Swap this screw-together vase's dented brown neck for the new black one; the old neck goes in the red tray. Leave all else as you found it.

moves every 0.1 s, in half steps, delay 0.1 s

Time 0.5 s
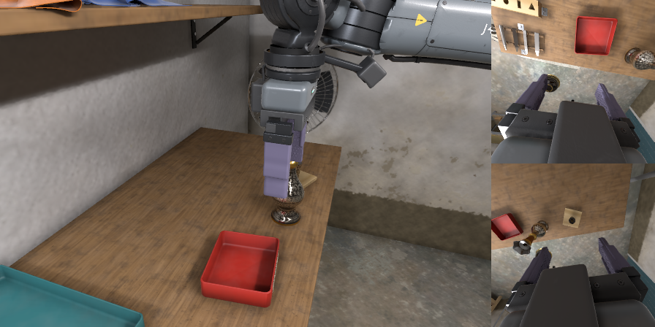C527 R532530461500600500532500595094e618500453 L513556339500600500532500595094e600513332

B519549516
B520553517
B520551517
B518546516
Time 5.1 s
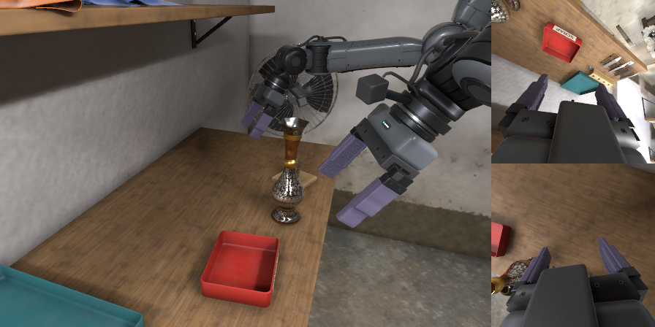C527 R508586456448584486473500596094e620526438 L534564350446583515486509401094e564495256

R549522469494482521500 L502486600474584505500
R553520462492482519500 L501488602473584505500
R549514459490484516500 L496488599469584504500
R548508457493486515500 L492488598467584503500
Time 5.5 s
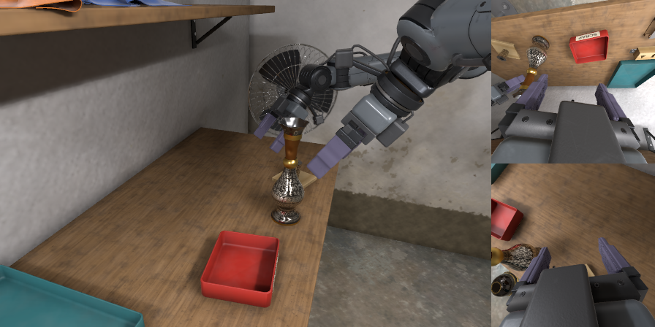C527 R519591448439574473460500592094e632529435 L535562372457585530429488431094e555500275

R548506455493486513500 L491488594465582501500
R551506451492486511500 L488488587464580499500
R548504455494488511500 L487488585464576495500e432430633
R547502452494490511500 L486490577465572491500e429394635
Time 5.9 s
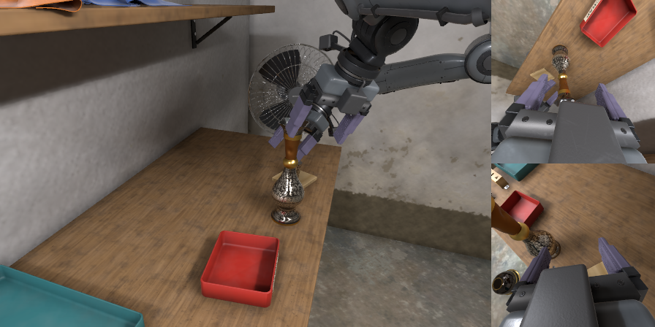C527 R530592438435566463451500587094e642530431 L534559393475593528403477491094e541492304

R545500452492490511500 L484490570466568489500e447380638
R541500457494490509500 L483490564466566487500e477388642
R538500463494492507500 L484488558470560486500e504400642
R526500471495494505500 L487490544476546487500e522426613
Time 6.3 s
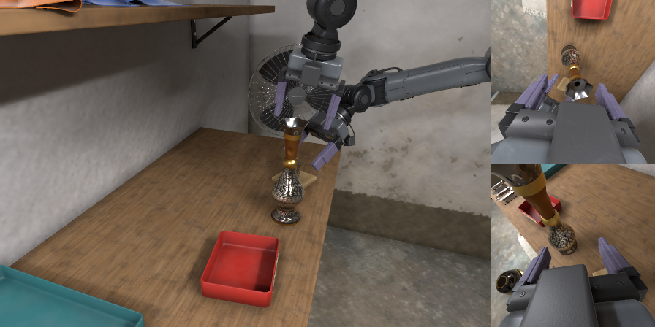C527 R539592428433560456445500583094e650530427 L530557409494599510412490546094e536467335

R516500481497496504500 L490492531484532490500
R508500491 L495496515493516494500
R505500497500498500500
hold
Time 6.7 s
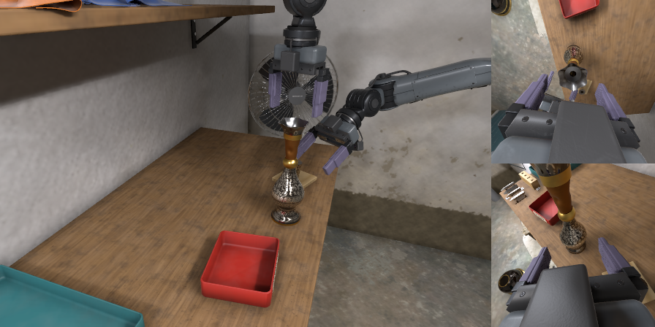C527 R542592424433557453443500582094e652529426 L529555414500600500423500564094e540462347

hold
hold
hold
R486514491 L500510500500500500492
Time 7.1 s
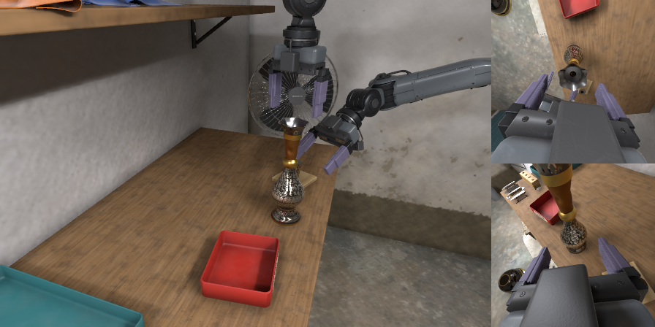C527 R542592424433557453442500582094e652529426 L529555414500600500423500563094e540462346

R473530480 L500520500
R463540472 L498524498
R459546469 L500528500
R455548468 L502530502
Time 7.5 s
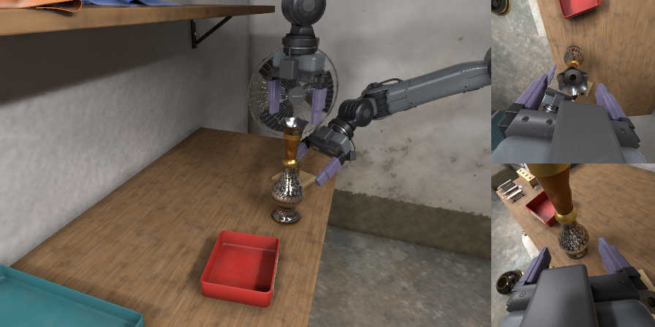C527 R535601419433557452442500581094e644530426 L528561414500600500423500563086e541465347

R457548469 L500528500
R464540474 L500524500
R473532480 L500520500
R486518491
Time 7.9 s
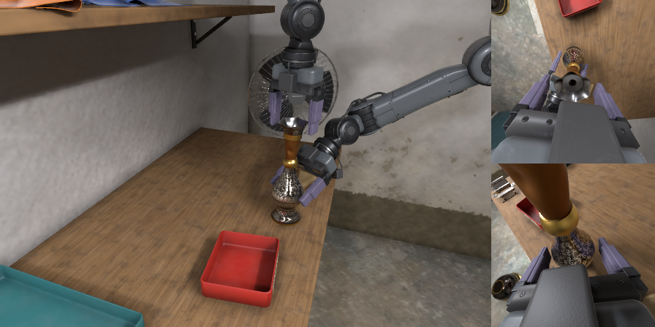C527 R527610413433557452442500582094e633529426 L529566414501600500423500563086e543468349

hold
L500500500
R502500500
hold
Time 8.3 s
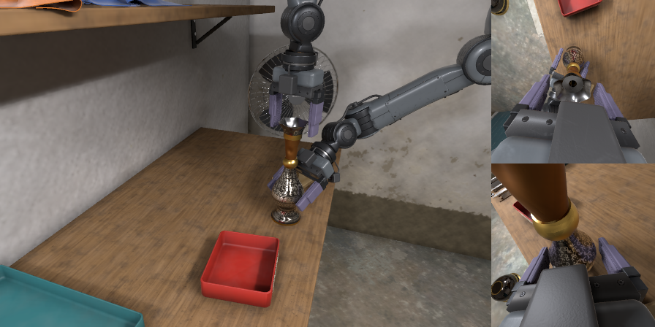C527 R526610413433557453442500582094e632529426 L529567414500600500423500564086e543468349

hold
R500500500500500500460 L500500500500500500460
R500500500500500500460 L500500500500500500460
R500500500500500500460 L500500500500500500460
L500500500500500500460
R500500500500500500460 L500500500500500500460
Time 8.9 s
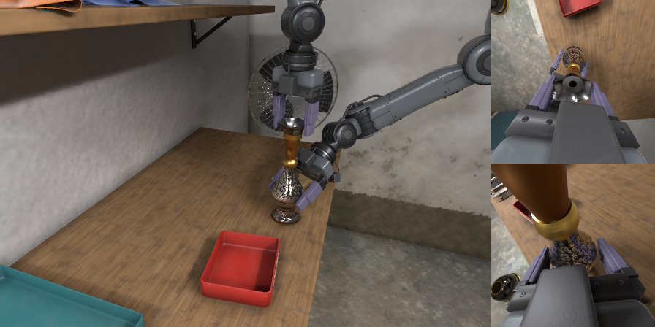C527 R526610412433557452442500581080e632529426 L529567414500600500423500564062e543468349

R500500502500500500460 L500500500500500500490
R500500502500500500490 L500500500500500500490
R500500502500500500490 L500500500500500500490
R500500502500500500490 L500500500500492500500
L500500500500478500500
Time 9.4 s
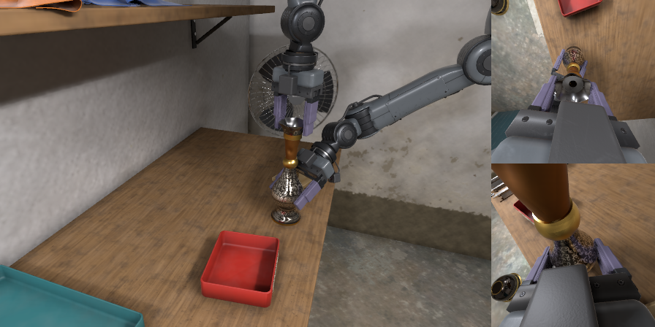C527 R526610412433557452442500581079e632529426 L529567414500600500421500562061e543468349

L500500500498452500500
L500500500498422500500
L500500500500404500500
L500500500500398500500
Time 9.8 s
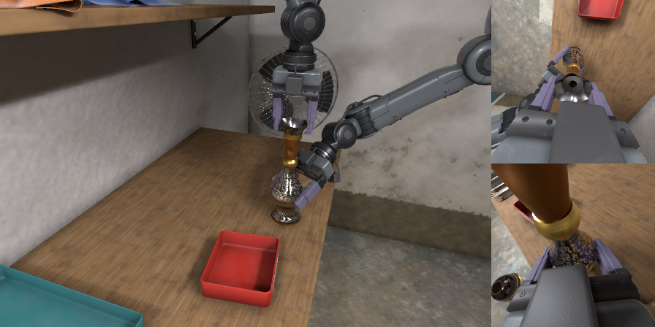C527 R526610412433557452442500581079e632529427 L529567414500600500401500513061e544472348

L500500500500396500500
L500500500500396500500
L500500500500396500500
L500500500500396500500e502506500
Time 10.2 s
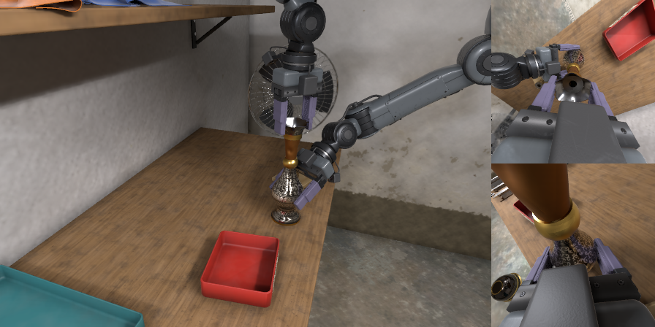C527 R526610412433557452442500581079e632529427 L529566414500600500422500437061e545476347

L500500500500396500500
L500500500500398500500e500500502
L500498500500398500500
L500498500500396500500e500502500
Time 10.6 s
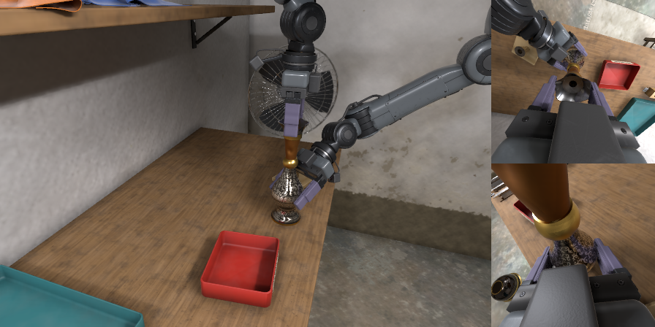C527 R526610412433557452442500581079e632529427 L529566414500600500490500401061e545477347

L500498500498396500500e501494504
L500498500498396500500e501496504
L500498500500396500500e500500500
L500498500500396500500e500498502
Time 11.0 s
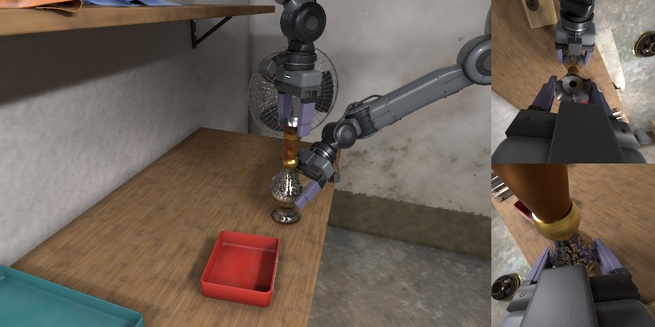C527 R526610412433557452442500581079e632529427 L529566414500600500564500423061e545477347

L500498500500396500500
L500498500500396500500e500500502
L500498500500396498500e497494504
L500498500500396500500
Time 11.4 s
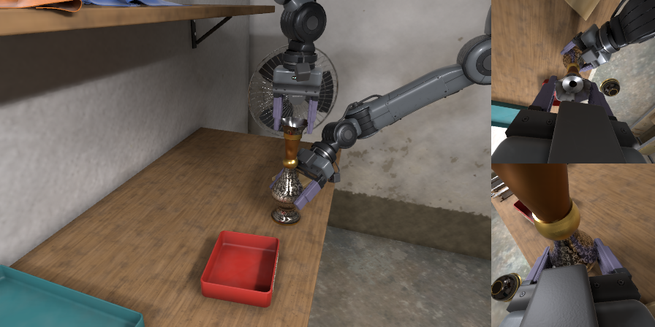C527 R526610412434557452442500581079e632529427 L529566414500600500600500493061e545477347

L500498500500396500500e500498500
L498498500500396498500e496490501
L500498500500398500500
L502498500500398500500e498500500
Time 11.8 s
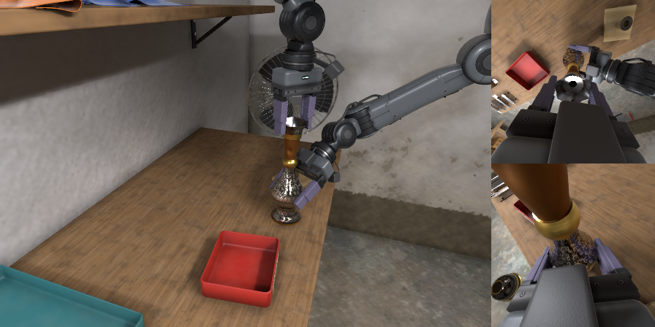C527 R526610412433557452442500581079e632529427 L529566414500600500575500566061e545477347

L500498500500396500500
L498498500500396500500
L500498500500420500500
L498498500500462500500e500500498
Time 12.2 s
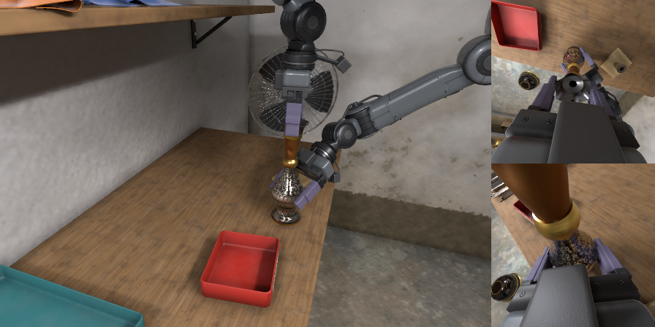C527 R526610413433558452442500581079e632529427 L529566414500600500512500599061e546479347

hold
hold
hold
L500498500500504500515
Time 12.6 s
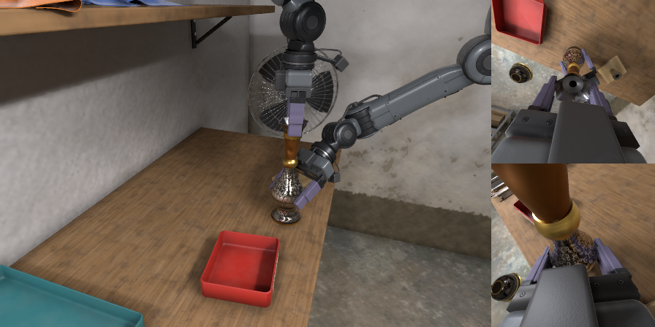C527 R526610413433557452442500581079e632529427 L529566414500600500508500600061e546478347

L500498500500508500500
L500500500500516500500
L500500500500528500500
L500500500500558500500
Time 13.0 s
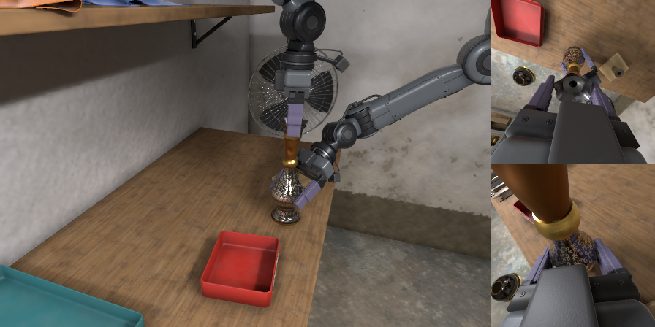C527 R526610413433557452442500581079e632529427 L529566414500600500521500598076e546478347

L498500500500588500500
L500500502500602500500
L502500502500604500500
L500500500500604498500e491474502
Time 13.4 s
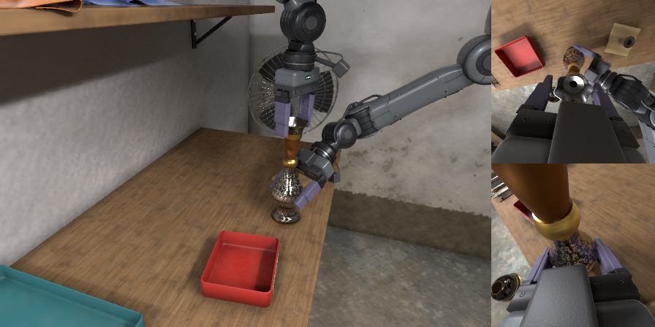C527 R526610413433557452442500581079e632529427 L529566414500600500581500558076e545474348

L498500498500602498500
L500498500500602500500
L502500502500604500500
L500500502500604500500
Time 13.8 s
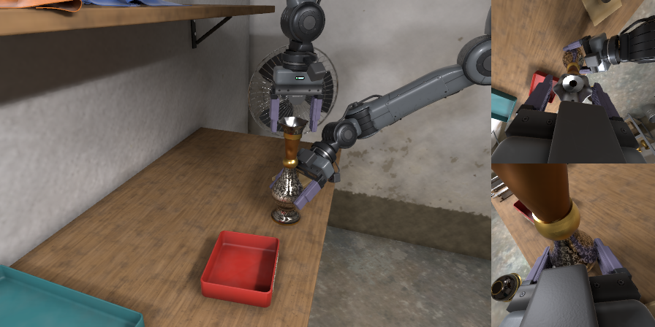C527 R526610413433557452442500581079e632529427 L529566414500600500598500483076e543469349

L500500500500602500500
L500500500500604500500e497468505
L500500500502604500500
L498498500500602500500
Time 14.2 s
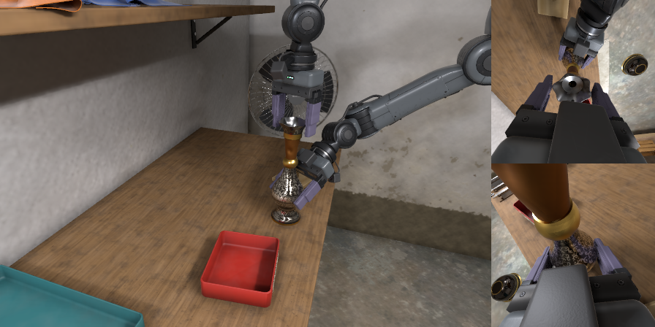C527 R526610413433557452442500581079e632529427 L529566414500600500556500417076e543463350

L500500500500602500500
L500500502500604500500
L500500500500604500500e501484504
L500498502500604498500e502494502
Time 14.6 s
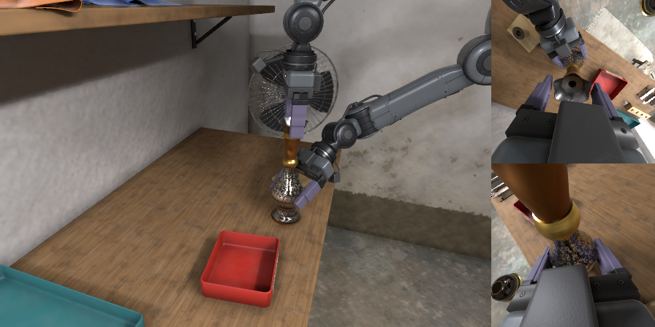C527 R526610413433557452442500581079e632529427 L529566414500600500480500402076e543458352

L498500500500602500500e500500500
L500500500500602500500e500500498
L502500500500604500500e499504496
L500500500500604500500
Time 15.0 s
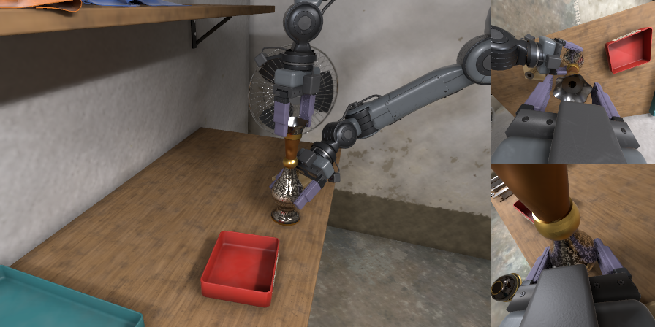C527 R526610413433557452442500581079e632529427 L529566414500600500416500446076e543458352

L500500500500604500500e500498500
L500498502500604500500e500504498
L498500500500604500500e500500500
L498500500500604500500e500500502
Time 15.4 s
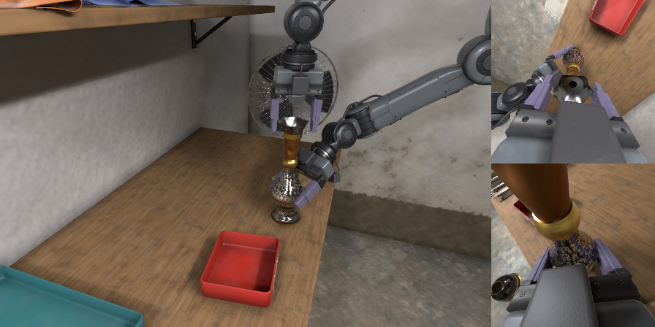C527 R526610413433557452442500581079e632529427 L528566414500600500403500522076e543458353

L500500500500596498500e500500502
L500500500500558498500
L500500500500520500500
hold
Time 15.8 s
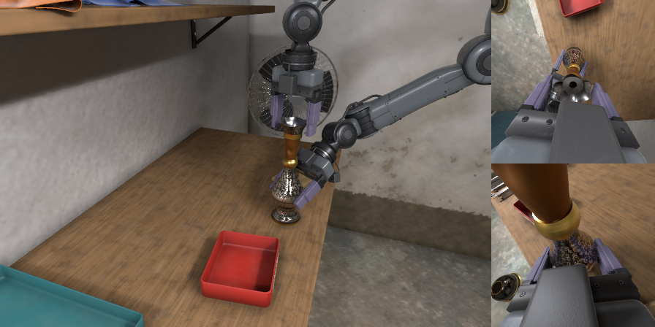C527 R526610413433557452442500581079e632529427 L529566414500600500423500564076e543457353

hold
L500500502500496500460
L500500502500492500460
L500500500500484500460
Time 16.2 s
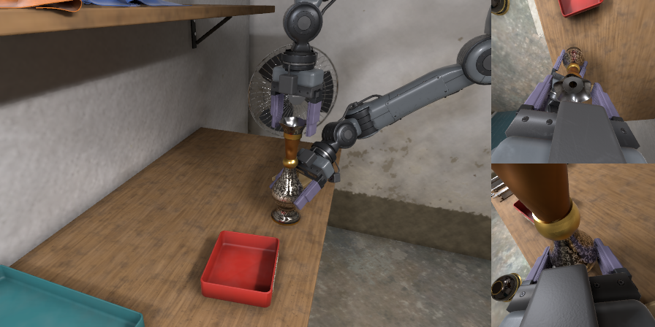C527 R526610413433557452442500581079e632529427 L529566414500600500421500562076e543458353

L500498500500472500500
L500498500500442500500
L500500500500412500460
L500500500500398500490
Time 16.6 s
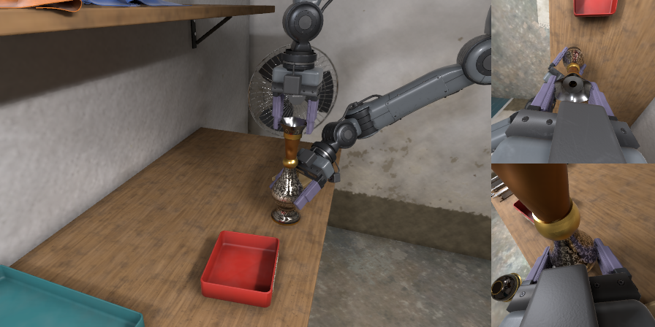C527 R526610413433557452442500581079e632529427 L529566414500600500403500523063e543461351

L500500500500396500490
L500500500500396500490
L500500500500396500500
L498500500500396500500
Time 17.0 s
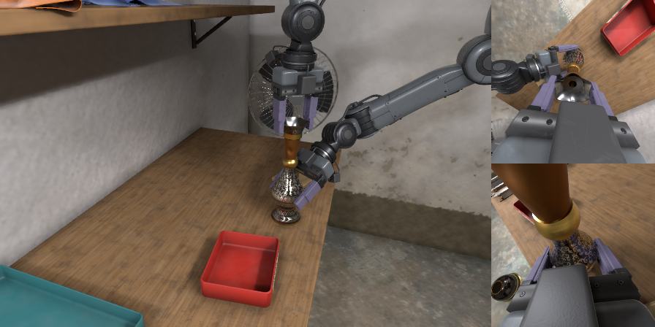C527 R526610413433557452442500581079e632529427 L529566414500600500416500446063e543467349

L498500500500396500500
L498500500500398500500
L500500500500396500500
L498500500500396500500
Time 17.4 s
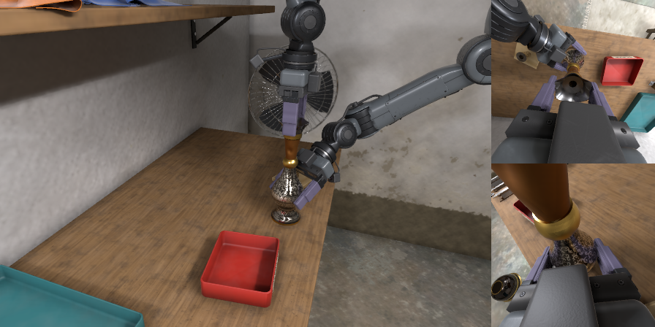C527 R526610413433557452442500581079e632529427 L529566414500600500480500402063e544472348

L498500500500396500500
L500500500500396500500
L500500500500398500500e502508498
L500500500500398500500e499498504
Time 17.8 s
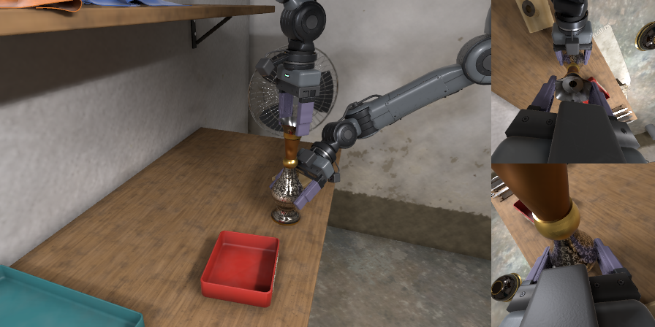C527 R526610413433557452442500581079e632529427 L529566414500600500556500417063e545476347

L500500500500396500500e500498500
L500500498500396500500e498498500
L498498498500396500500e498498500
L500498500500396500500
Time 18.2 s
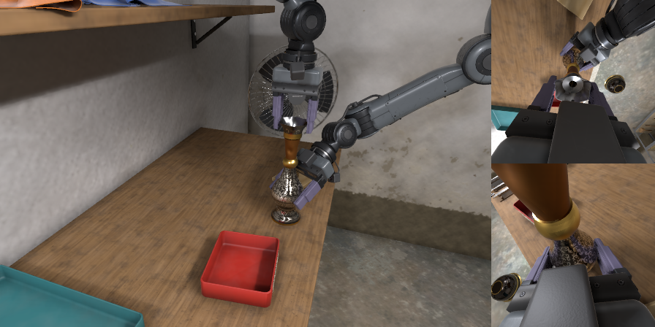C527 R526610413433557452442500581079e632529427 L529566414500600500598500482063e545476347

L500498500500396500500e500500502
L500498500500396500500
L500498500500396500500e498498500
L500498500500398500500e497494504
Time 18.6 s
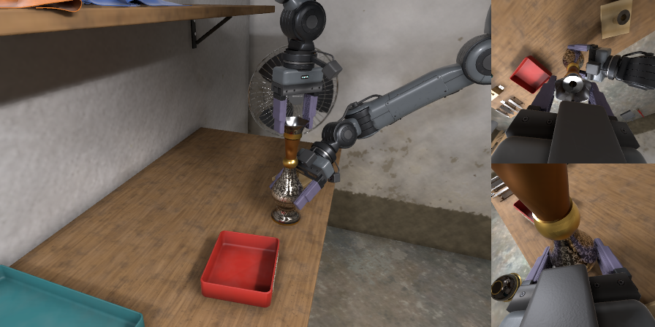C527 R526610413433557452442500581079e632529427 L529566414500600500581500559063e545476347

L500498500500396500500e500498502
L500498500500396500500
L500498500500404500500
L500498500500442500500
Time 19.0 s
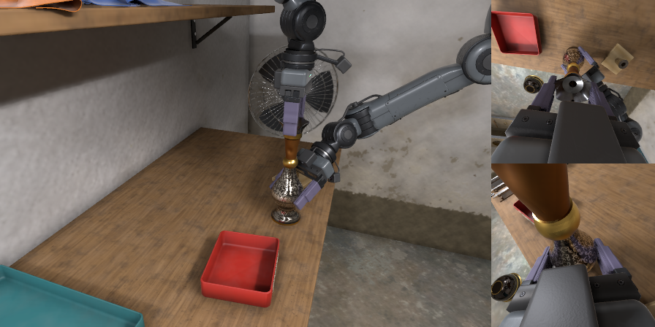C527 R526610413433557452442500581079e632529427 L529566414500600500517500598063e546478347

L500498500500480500500
hold
hold
L500498500500504500514
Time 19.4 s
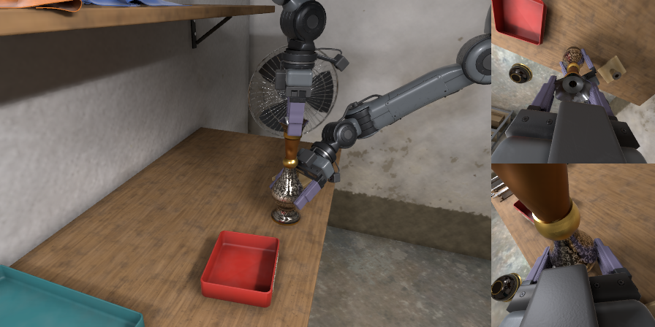C527 R526610413433557452442500581079e632529427 L529566414500600500508500600063e546478347

L500498500500508500500
L500500500500516500500
L500502500500528500500
L500502500500558500500
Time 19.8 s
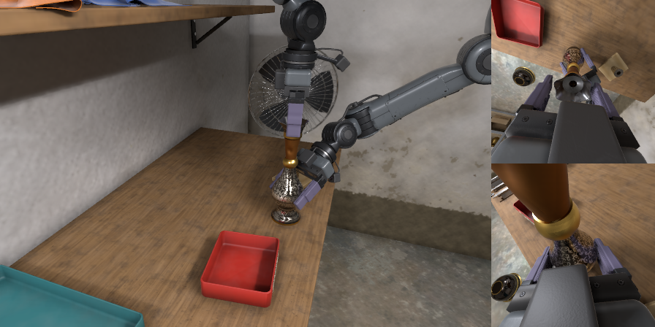C527 R526610413433557452442500581079e632529427 L529566414500600500521500598077e546478347

L500500500500588500500
L500500500500602500500
L500500500500602500500e491474506
L498498500500602500500
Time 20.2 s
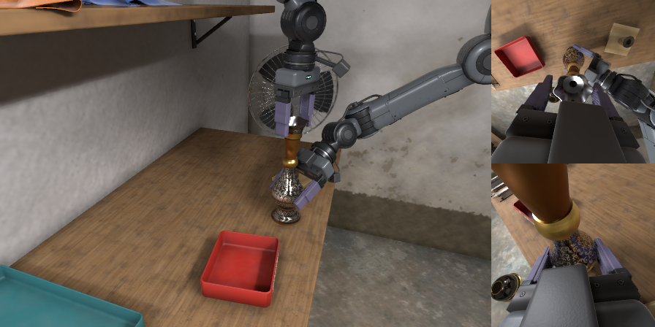C527 R526610413433557452442500581079e632529427 L529566414500600500581500559077e544474347

L498498500500604500500
L500500500500604500500
L500500500500602500500
L500500500500604500500
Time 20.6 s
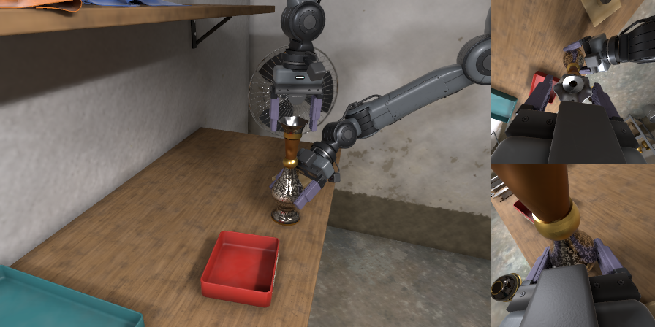C527 R526610413433557452442500581079e632529427 L529566414500600500599500483077e543469348

L500500500500604500500
L500500500500604500500e498470512
L500500500500602500500
L500498500500602500500
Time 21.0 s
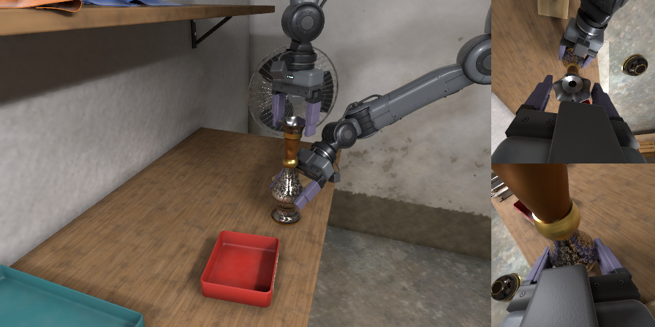C527 R526610413433557452442500581079e632529427 L529566414500600500556500417077e543463350

L500500500500604500500
L500500502500604500500
L500500500500602500500e501484506
L500498500500602500500e500494502
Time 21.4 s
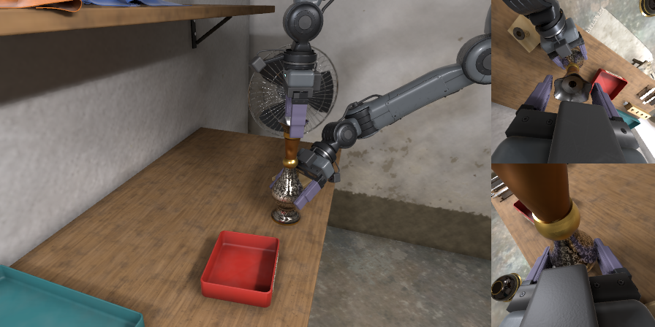C527 R526610413433557452442500581079e632529427 L529566414500600500480500402077e543458353

L500500500500604500500e500500500
L498500502500604500500e501502496
L500500500500602500500e499504496
L500500500500602500500e500498502
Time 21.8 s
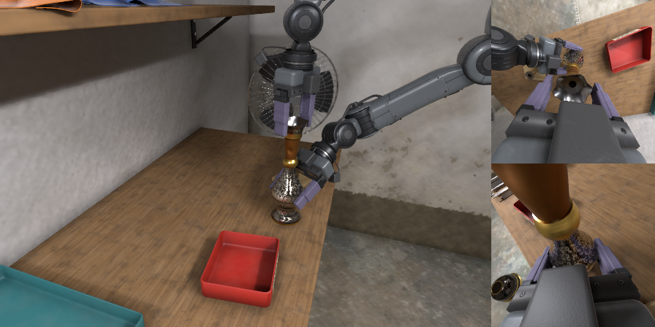C527 R526610413433557452442500581079e632529427 L529566414500600500416500445077e543458352

L500500500500604498500e500498500
L498500500500604498500e500498498
L500500500500604500500e500500498
L500500500500604500500e500500498
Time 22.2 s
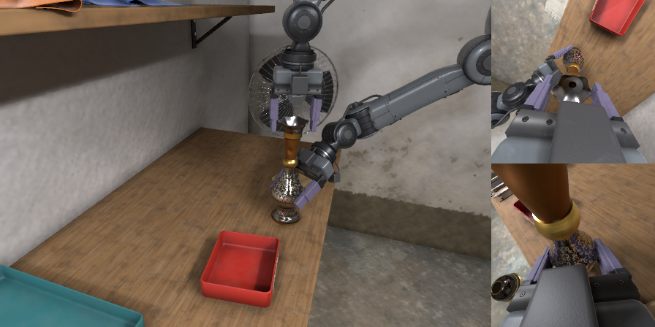C527 R526610413433557452442500581079e632529427 L528566414500600500403500522077e543458353

L500500500500596500500e500500500
L498498500500560500500
hold
hold
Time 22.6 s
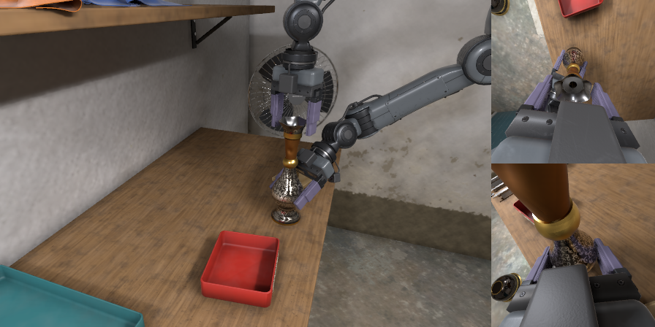C527 R526610413433557452442500581079e632529427 L528566414500600500423500564077e543457353

hold
L500500502500496500460
L500500502500492500460
L502500500500484500460
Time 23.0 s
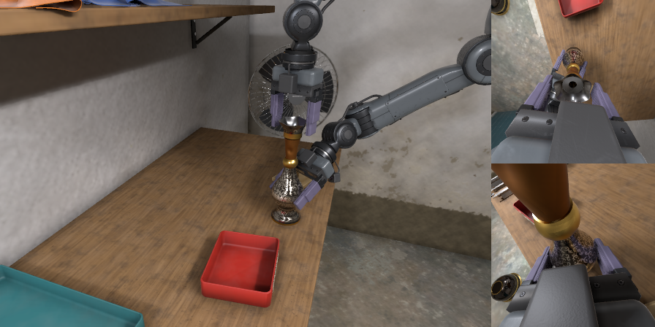C527 R526610413433557452442500581079e632529427 L528566414500600500421500561071e543458353

L500500500500472500460
L500500500500442500490
L500500500500412500490
L500500500500398500490
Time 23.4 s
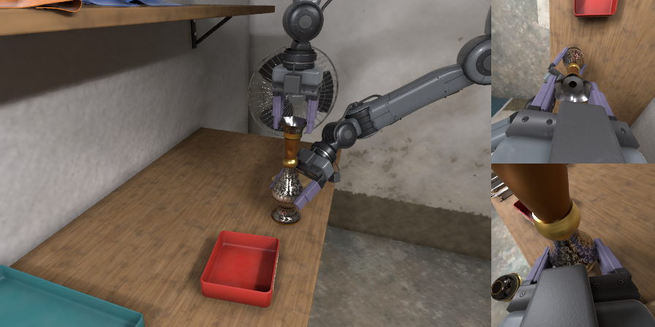C527 R526610413433557452442500581079e632529427 L529566414500600500403500522062e543461351

L500500500500396500500
L500500500500396500500
L498500500500398500500
L498500500500398500500
